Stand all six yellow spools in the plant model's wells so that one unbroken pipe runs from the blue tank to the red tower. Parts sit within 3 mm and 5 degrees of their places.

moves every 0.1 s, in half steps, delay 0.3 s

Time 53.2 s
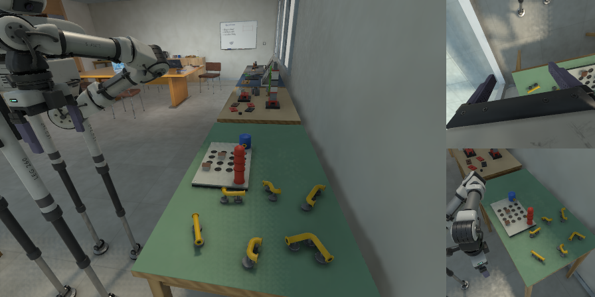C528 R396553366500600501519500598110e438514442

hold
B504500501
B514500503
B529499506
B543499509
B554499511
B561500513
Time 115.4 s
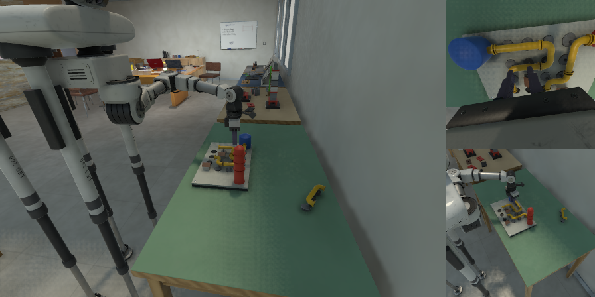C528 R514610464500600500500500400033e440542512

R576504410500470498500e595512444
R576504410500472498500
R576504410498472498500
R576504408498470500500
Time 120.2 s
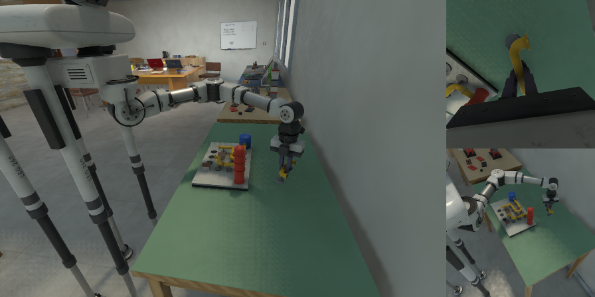C528 R551614417501600500584499445015e483545481

R412484577500484502500
R410484575500486502500
R407484572500486502500
R405484568500486502500
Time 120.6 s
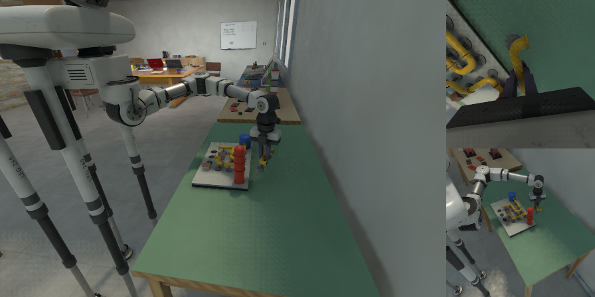C528 R533611434501600500589500454015e466542498

R402484566500486502500
R402486564500486502500
R400488561500486502500e380496537
R399494559500486500500e371500530
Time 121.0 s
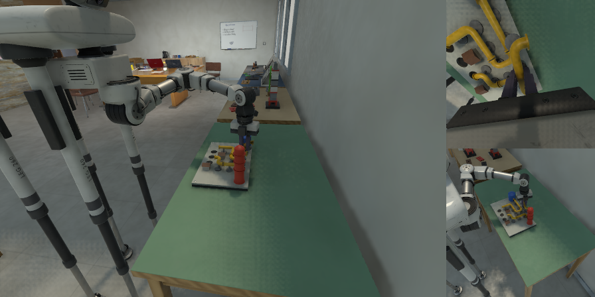C528 R517608446500600500593500462015e450539507

R399508559500486500500
R405524556500486502500
R429542540498486502500
R457554524500490502500
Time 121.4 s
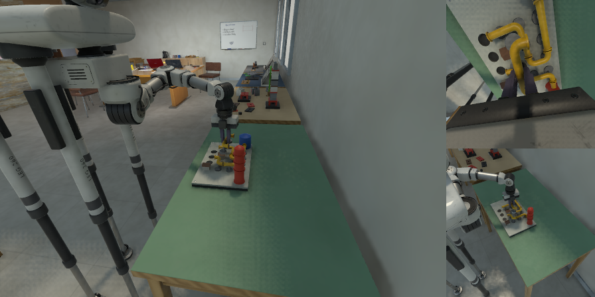C528 R494605460501600500596499473015e419537515

R481550511500494500500
R495536505500498500500
R500520502
R502510500
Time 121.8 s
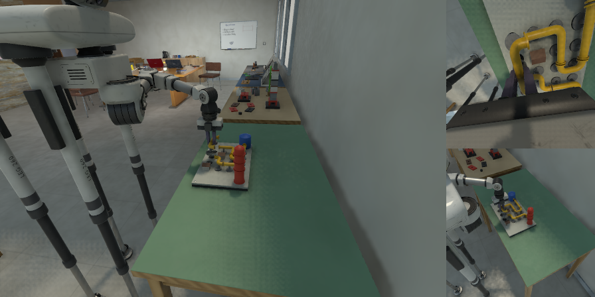C528 R481614467500600500598500481015e406541516

hold
hold
hold
R500504498
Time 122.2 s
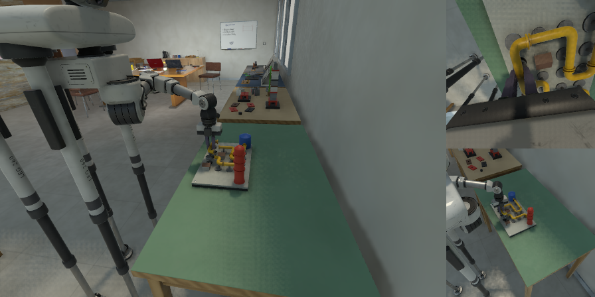C528 R481618468500600500598500481015e406542516

R502510498
R502520498
R500526500
R498528500
R500522500
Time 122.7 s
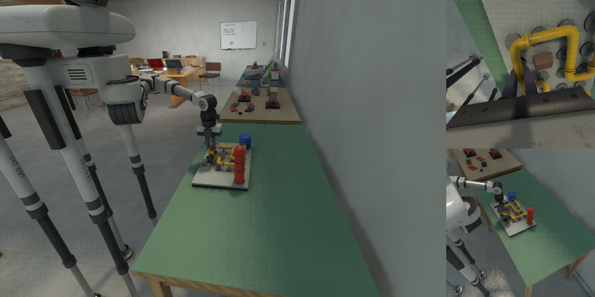C528 R481619467500600500598500481015e407543516

R500514500
R500508500
hold
R500504500
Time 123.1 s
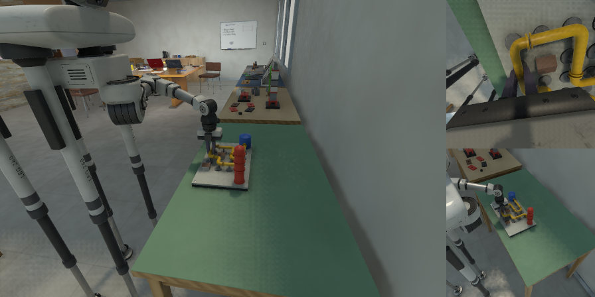C528 R481625467500600500598500481015e408546517

hold
hold
R500506500502500500512
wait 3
R500502500
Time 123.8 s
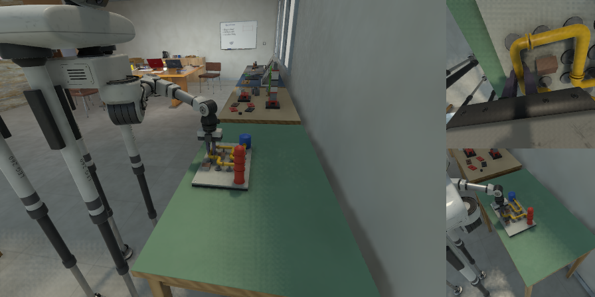C528 R481625467500600500598500481015e407546517

hold
R500484500
R500460500
R500430500
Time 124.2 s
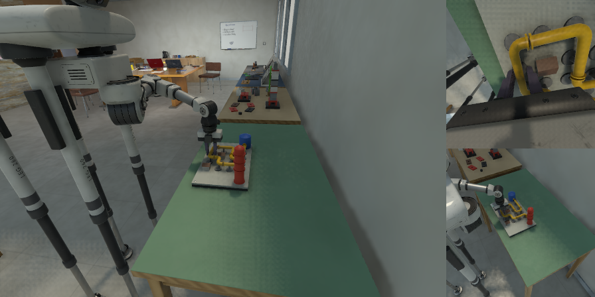C528 R481626467500600500598500481027e408546517

R498404500e485456494
R500386498500500500523e485450492
R500380498
R500394498498500502500
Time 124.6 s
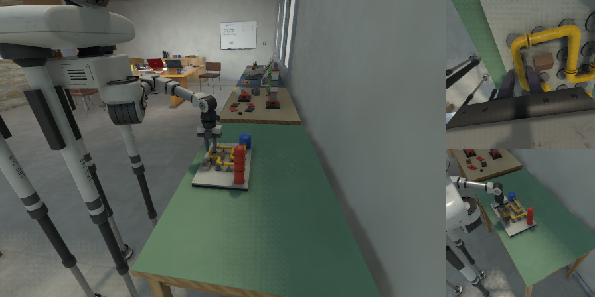C528 R481615467500600500598500481027e406539516

R500416500
R500446500
R500476500
R500494500
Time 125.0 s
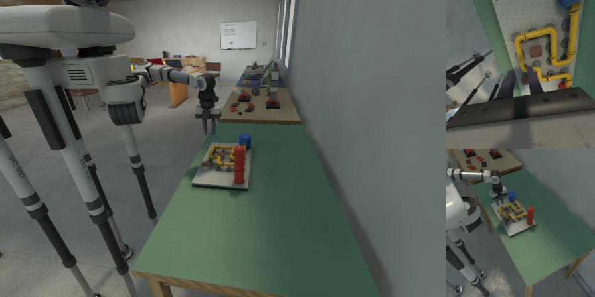C528 R481593467500600500598500481034e404529514

hold
hold
hold
hold
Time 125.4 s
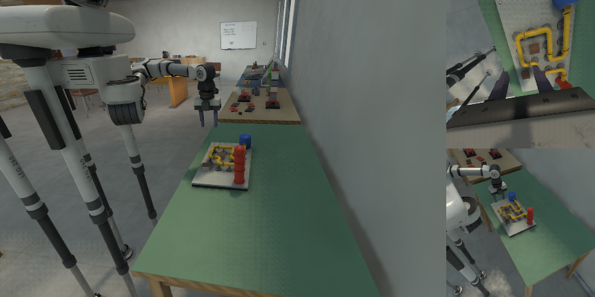C528 R481588467500600500598500482050e403528513

hold
hold
hold
hold
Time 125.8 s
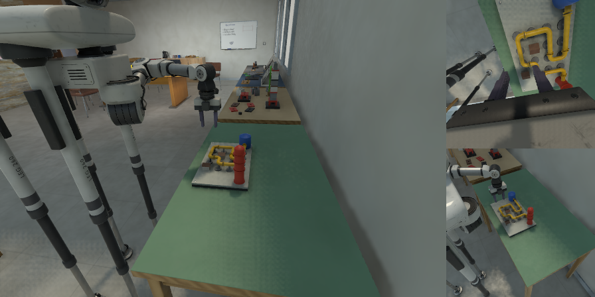C528 R481588467500600500598500482050e403528513

hold
hold
hold
hold
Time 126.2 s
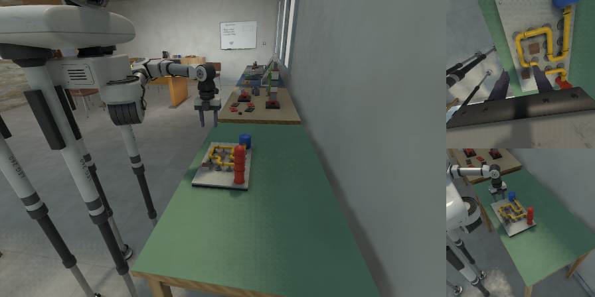C528 R481588467500600500598500482050e403528513

done
